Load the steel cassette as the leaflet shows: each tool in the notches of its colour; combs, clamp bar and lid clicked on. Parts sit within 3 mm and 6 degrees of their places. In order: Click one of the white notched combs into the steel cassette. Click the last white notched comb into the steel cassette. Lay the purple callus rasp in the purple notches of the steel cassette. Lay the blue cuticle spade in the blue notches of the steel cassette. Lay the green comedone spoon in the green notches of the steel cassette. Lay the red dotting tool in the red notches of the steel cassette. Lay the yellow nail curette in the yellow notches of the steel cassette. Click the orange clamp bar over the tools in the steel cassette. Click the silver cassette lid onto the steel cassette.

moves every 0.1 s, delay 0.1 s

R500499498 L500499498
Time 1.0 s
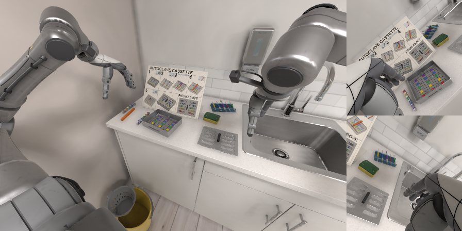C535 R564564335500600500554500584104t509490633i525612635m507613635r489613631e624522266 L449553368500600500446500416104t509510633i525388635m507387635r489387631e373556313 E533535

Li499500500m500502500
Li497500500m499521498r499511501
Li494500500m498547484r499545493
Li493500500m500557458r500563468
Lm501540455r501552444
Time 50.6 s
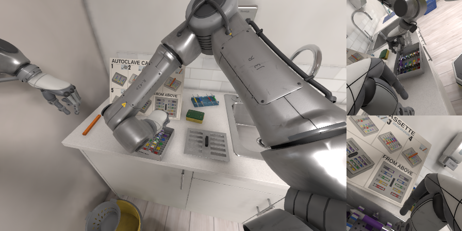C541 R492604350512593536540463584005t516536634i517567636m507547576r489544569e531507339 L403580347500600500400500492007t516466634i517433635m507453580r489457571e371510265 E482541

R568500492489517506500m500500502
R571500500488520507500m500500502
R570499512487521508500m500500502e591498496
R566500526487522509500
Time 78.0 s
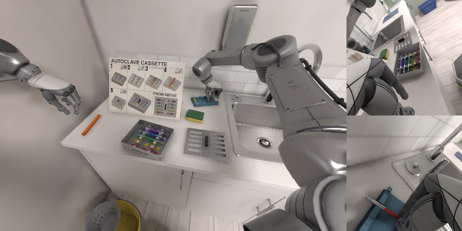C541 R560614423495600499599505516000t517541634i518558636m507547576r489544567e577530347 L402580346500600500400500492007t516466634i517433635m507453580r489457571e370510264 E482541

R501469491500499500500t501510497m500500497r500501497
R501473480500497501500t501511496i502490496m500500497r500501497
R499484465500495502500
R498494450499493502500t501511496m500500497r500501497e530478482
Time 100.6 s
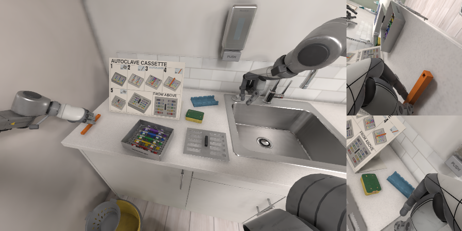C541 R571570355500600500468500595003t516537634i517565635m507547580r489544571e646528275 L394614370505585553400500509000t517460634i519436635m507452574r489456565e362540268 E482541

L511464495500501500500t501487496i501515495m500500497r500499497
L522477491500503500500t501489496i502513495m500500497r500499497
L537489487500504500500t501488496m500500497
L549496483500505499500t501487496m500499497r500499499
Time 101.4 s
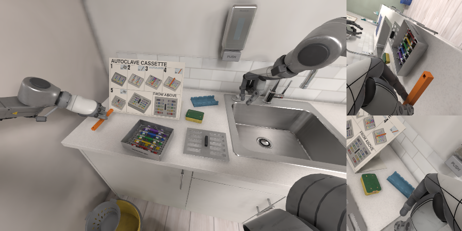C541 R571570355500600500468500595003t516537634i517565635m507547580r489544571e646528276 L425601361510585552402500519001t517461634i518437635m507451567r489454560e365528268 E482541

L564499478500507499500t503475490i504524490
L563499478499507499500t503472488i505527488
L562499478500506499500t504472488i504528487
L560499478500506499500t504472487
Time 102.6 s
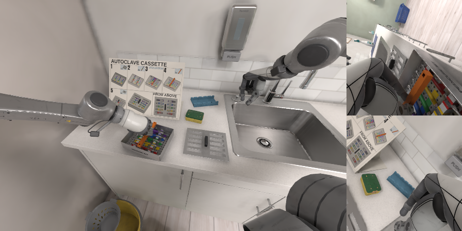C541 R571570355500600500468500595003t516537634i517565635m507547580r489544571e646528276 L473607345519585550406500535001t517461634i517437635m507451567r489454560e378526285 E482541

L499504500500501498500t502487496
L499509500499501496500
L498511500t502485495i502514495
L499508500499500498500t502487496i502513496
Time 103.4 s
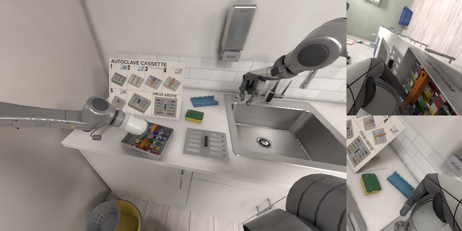C541 R571570355500600500468500595003t516537634i517565635m507547580r489544571e646528276 L473613346523585548407505535001t517462634i517437635m507451567r489454560e377535286 E482541

L499507499t502485495i502514494
R499499499 L499509499t502482494i503517493
L499511499t503479493i504520492
L499512499t503476491i504522491
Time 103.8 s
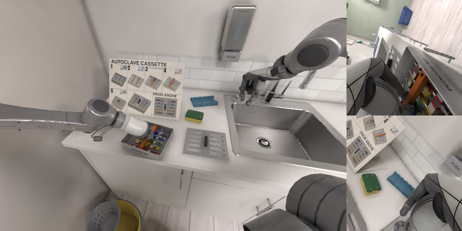C541 R571570356500600500468500595003t516537634i517565635m507547580r489544571e646528276 L473614346523584549407505535001t517461634i517437635m507451567r489454560e376536287 E482541

Lt503473489i505525489
L499509499t503471487i504528487
L499503499t503471487i505527487
L499497499t503471487
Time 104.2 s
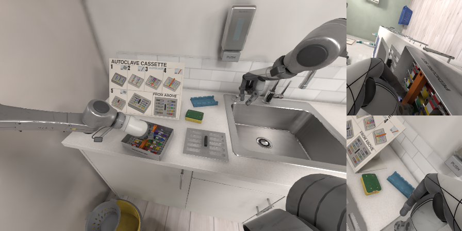C541 R571571356500600500468500595003t516537634i517565635m507547580r489544571e646528277 L473614346523584549407505535000t517461634i518437635m507451567r489454560e376536287 E482541

L500497498t503471487
Lt503471487i504528487
Lt503471487
L500498498t503471487
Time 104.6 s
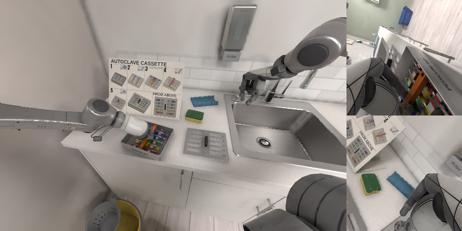C541 R571570355500600500468500595003t516537634i517565635m507547580r489544571e646528276 L473614346523585548407505535000t517461634i518437635m507451567r489454560e377535286 E482541

Lt502478491i503521491
Lt501492498i501507498
L499497498t500501500i500499500
hold
Li500499500
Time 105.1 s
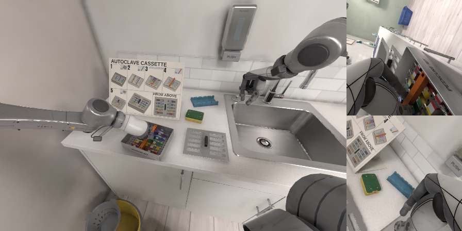C541 R571570355500600500468500595003t516537634i517565635m507547580r489544571e646528276 L473613346523585548407505535003t516463634i518435635m507451567r489454560e377535286 E482541

L500498499t500500499
L499497499t500502500i500498500
L499491499
L500483499
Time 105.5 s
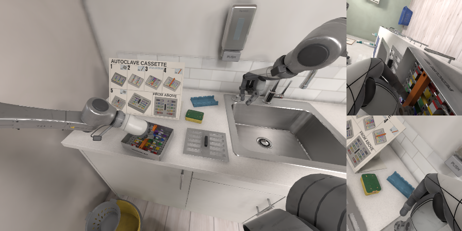C541 R571570355500600500468500595003t516537634i517565635m507547580r489544571e646528276 L473612346523585548407505535006t516465634i518433635m507451567r489454560e377534285 E482541

L504474499499500500500t500502500m500501504r500501503
L512470498497500501500t500502500i499499500m500502507r500501505
L528477498494498503500m500501505r500501507
L544489497491497505500t500501500r500501506
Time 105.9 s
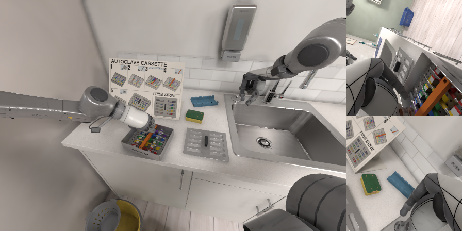C541 R571570356500600500468500595003t516537634i517565635m507547580r489544571e646528276 L479602346521587544406505534007t516466634i517432635m507453573r489455565e382523288 E482541

L558496497487496506500m500502504r500501505
L566498497485496507500r500501504
L569498496485496507500m499501504
L570497495485495506500
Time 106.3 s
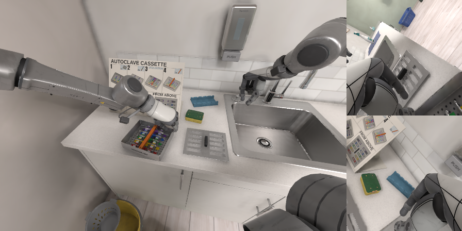C541 R571571355500600500468500595003t516537634i517565635m507547580r489544571e645528276 L504601344510596526404502528007t516467634i517432635m507455577r489456571e411512301 E482541

L569498495485495505500
L566500496485495505500m500499502
L555506497488496504500
L541513498491497502500
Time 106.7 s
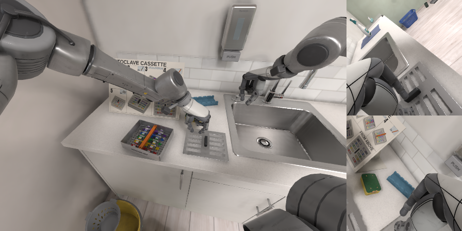C541 R571570355500600500468500595003t516537634i517565635m507547580r489544571e645528276 L531602343501600505402500521007t516467634i517432635m507454579r489456571e441511308 E482541

L523516498495498501500m500499501
L509514498m500499501
L501507499500499499500
L499502499
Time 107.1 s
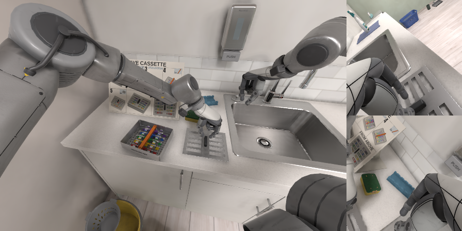C541 R571570355500600500468500595003t516537634i517565635m507547580r489544571e645528276 L537608342499600500402500519008t516467634i517432635m507453580r489456571e449517309 E482541

hold
hold
L499499493
L498499488501500500500
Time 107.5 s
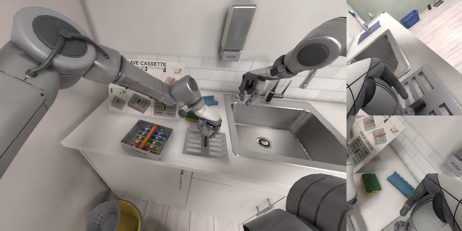C541 R571570355500600500468500595003t516537634i517565635m507547580r489544571e645528276 L537608341500600500402500519008t516467634i517432635m507453580r489456571e448517309 E482541

L498499485
L499500485
L499500490
hold
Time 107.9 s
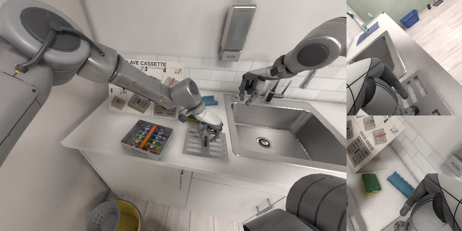C541 R571570355500600500468500595003t516537634i517565635m507547580r489544571e645528276 L537608336500600501402500519008t516467634i517432635m507453580r489456571e447514309 E482541

hold
hold
hold
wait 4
L498506499500499500500
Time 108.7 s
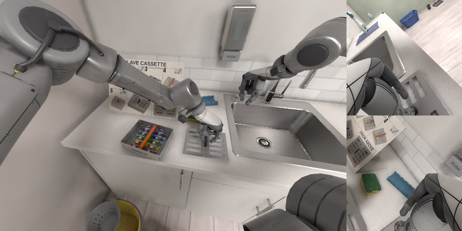C541 R571570355500600500468500595003t516537634i517565635m507547580r489544571e645528276 L537608336500600500402500519008t516467634i517432635m507453580r489456571e447514309 E482541

L498513499
L499517499
L499515499
L499512498
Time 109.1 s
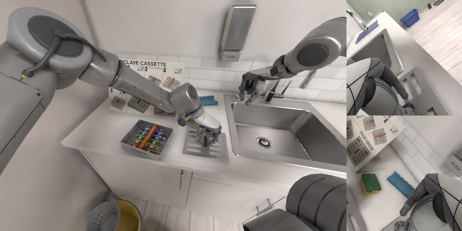C541 R571570355500600500468500595003t516537634i517565635m507547580r489544571e645528276 L537614337500600500402500518008t516467634i517432635m507453580r489456571e447519310 E482541

L499507498
L500503498
hold
L499499499
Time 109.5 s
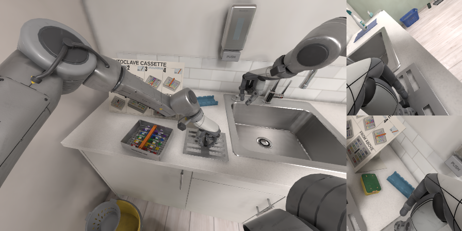C541 R571570355500600500468500595003t516537634i517565635m507547580r489544571e645528276 L537617336500600500402500518008t516467634i517432635m507453580r489456571e447521311 E482541

hold
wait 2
L501498503
L502497507500500499500
L503498511
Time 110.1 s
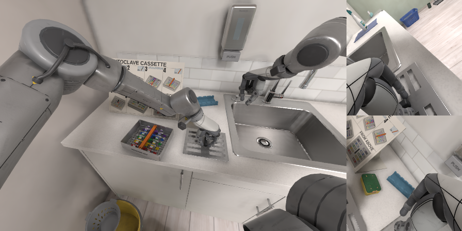C541 R571570355500600500468500595003t516537634i517565635m507547580r489544571e645528276 L537616338500600500402500518008t516467634i517432635m507453580r489456571e448521311 E482541

L503500512
L502501509
L500501505
L500500502
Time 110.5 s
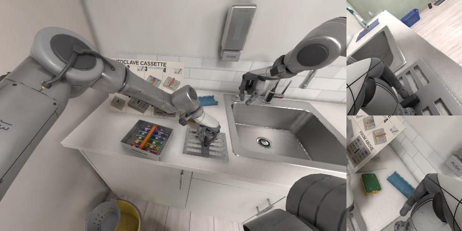C541 R571570355500600500468500595003t516537634i517565635m507547580r489544571e645528276 L538617343501600500402501518008t516467634i517432635m507453580r489456571e449524312 E482541

hold
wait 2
Lt500498500i500503500
Lt501496500i500504500
Li500505500
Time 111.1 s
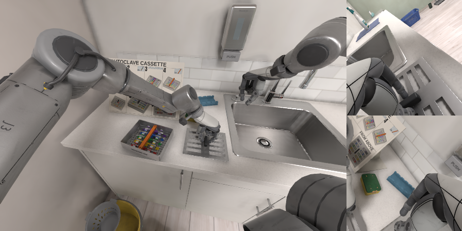C541 R571570355500600500468500595003t516537634i517565635m507547580r489544571e645528276 L538617343501600500402501518006t516466634i517433635m507453580r489456571e450524312 E482541

Lt500499500i500501500
Lt500494498i501507497m500500499r500500499
Lt500494498m500500498r500500498
L499494498t500494498i501507498m500500497
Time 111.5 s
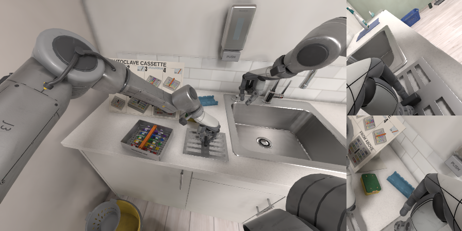C541 R571570355500600500468500595003t516537634i517565635m507547580r489544571e645528276 L538617343501600500402501518001t516462633i517438634m507453579r489456570e449524312 E482541

L499485498t500494499i501506499m500500497r500500498
L498473499t500493498i501507498m500500497r500500498
L496461499t500491498i501508498r500500498
L488462499500501500500t501490497i502510497m500500498r500500498
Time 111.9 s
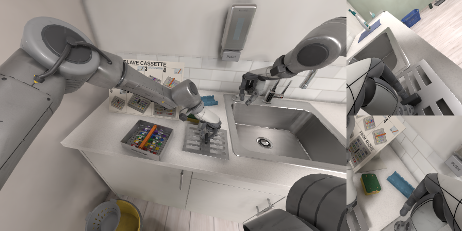C541 R571570355500600500468500595003t516537634i517565635m507547580r489544571e645528276 L538607343501600500402501518000t516462634i517438635m507453576r489456567e448517309 E482541

L474476499500502500500t501488496i502511496m500500498r500499498
L457490501499503500500t501487496i502513496
L442496503499504500500t501486496i502514495m500500498
L432498503500505500500t501485495i502515494r500500499
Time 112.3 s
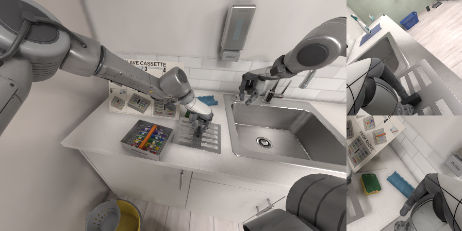C541 R571570355500600500468500595003t516537634i517565635m507547580r489544571e645528276 L522601344501600500402501522000t517462634i518439635m507453574r489455566e435512307 E482541

L428499502500506501500t502483494i503517493
L428499502500506501500t502482494i503517493m500500499r500500499e456499489
L429500503499506501500t502481493i503518493r500500499e459501488
L434499503499505501500t502480492i503519492m500500498e463503488
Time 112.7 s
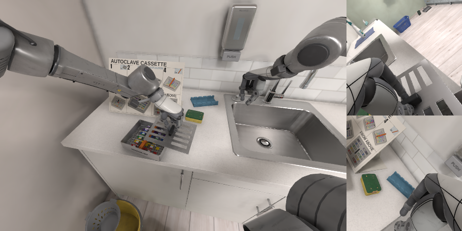C541 R571570355500600500468500595003t516537634i517565635m507547580r489544571e646528276 L493601345501600501405501530000t517461634i517439635m507453572r489455564e415511302 E482541

L441500502499504501500t502479492i504520491r500499499e469503489
L456502501499503501500t502478492i504522491r500499499
L474505500500503501500t502477491i503523490m500499499r500499499
L488506499t503476490i502524489r500500499
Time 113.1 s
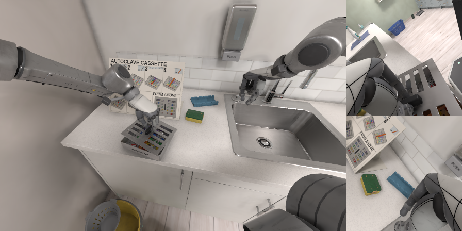C541 R571570355500600500468500595003t516537634i517565635m507547580r489544571e646528276 L475602346501600501406501535000t517461634i520439635m507452571r489454563e404512298 E482541

Lt503475489m500499499r500500499
Lt503474489i502525488m500500499r500500499
Lt504473488i505526487r500500499
Lt504472488i506527487m500500499
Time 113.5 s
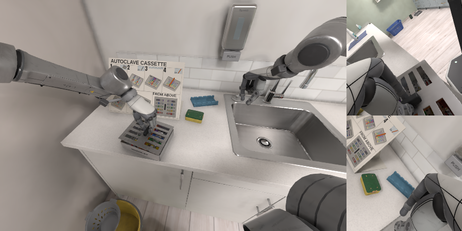C541 R571570355500600500468500595003t516537634i517565635m507547580r489544571e646528276 L473603346500600500406500535000t517461634i517439635m507452570r489454562e404512298 E482541

L499501499499499499500t504471487i506528486m500500499r500499499
L499504500497499498500t504471487r500499499
L499507501495499498500t504471487m500500499
L499506501495499498500t504471487r500500499
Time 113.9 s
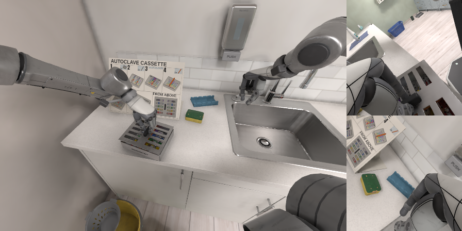C541 R571570355500600500468500595003t516537634i517565635m507547580r489544571e646528276 L473605346502600496406503534000t517461634i517439635m507452569r489453561e404515299 E482541

L499505500497499498500t504471487
L499505499t504471487
L499505498500500499500t504471487
L499505498t504471487
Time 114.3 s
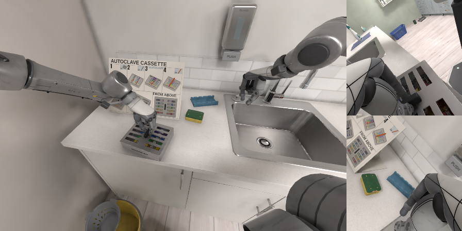C541 R571570355500600500468500595003t516537634i517565635m507547580r489544571e646528276 L473607346504600494406506533000t517461634i517439635m507452568r489453560e403519300 E482541

L499506499t504471487
L499508499t504471488
L500510499t504472488
L500513499t504472488
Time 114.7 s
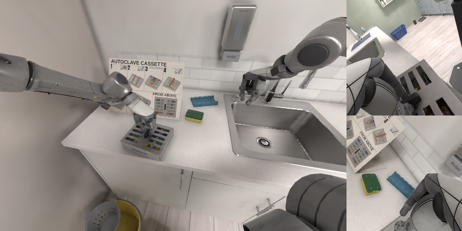C541 R571570356500600500468500595003t516537634i517565635m507547580r489544571e646528276 L473608347505600494406506533000t517460634i517439635m507452568r489453560e403520301 E482541

L499513499t503471487
Lt503471488
L499509499t503472488
L499502498t503472488
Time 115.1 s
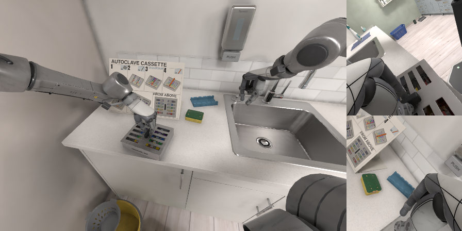C541 R571570356500600500468500595003t516537634i517565635m507547580r489544571e645528277 L473608347504600494406506533000t517460633i517439635m507452568r489453560e403520302 E482541

L499499498t503472488
L499499498t503471488
L499499498500500500500t503471487
Lt503471487
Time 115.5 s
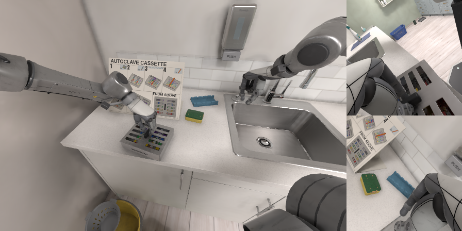C541 R571570355500600500468500595003t516537634i517565635m507547580r489544571e646528276 L473607346504600493406506533000t517461634i517439635m507452568r489453560e403519301 E482541

Lt503471487
Lt502485495i503515494
Lt500499500i500500501
L499499499t500501500i500499500
hold
Lt500501500i500500499
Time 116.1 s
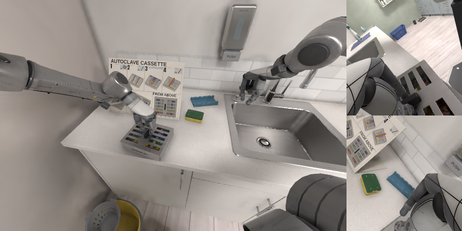C541 R571570355500600500468500595003t516537634i517565635m507547580r489544571e646528276 L473607346504600493406506533002t516462634i517437636m507452568r489453560e403519301 E482541

Li500500499
L499494499t499505499i499496499m500500501r500500501
L499487499t499507500i499493500m500499504r500502505
L498476497i499493500m500500505r500503507
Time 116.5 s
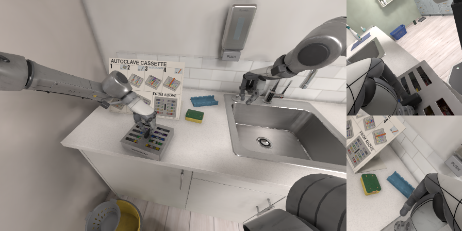C541 R571570355500600500468500595003t516537634i517565635m507547580r489544571e646528276 L473605346504600493406506533008t516467634i517433635m507451570r489454562e403518300 E482541

L497466494i500496500m500503506r500503507
L493460488i500499500m499502506r500501506
L487461478i500501500m499500505e488471479
L482463471m500499504
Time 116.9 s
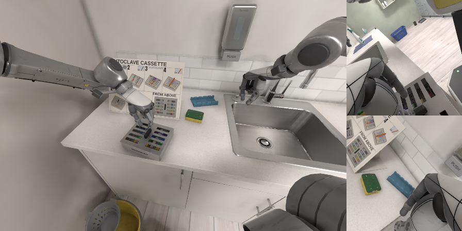C541 R571570355500600500468500595003t516537634i517565635m507547580r489544571e646528275 L470591342504600494406506533013t515470634i517428635m507453577r489457570e399507293 E482541

L479463468r500500501
L482468471m500500502
L487477479
L493487488
